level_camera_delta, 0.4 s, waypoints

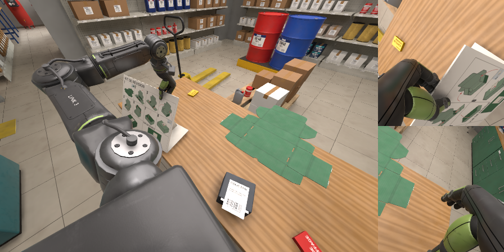R 507 290 109, 0 100 0, 84 0 54, 96, tips 15 -12 123, 21 106 124, 4 106 125, -13 107 122, -28 104 102. L -129 361 542, -47 87 -13, -67 -45 -59, 0, tips 17 -41 124, 22 -54 125, 5 -52 124, -12 -50 121, -27 -49 109. Base. Head 57 46. Camera 1414, 0 72 69, 100 0 0

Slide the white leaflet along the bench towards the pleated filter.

R500500500500500500500 L440500560501500500500t502466480i498521490m500508496r500504498l500500500 E500500
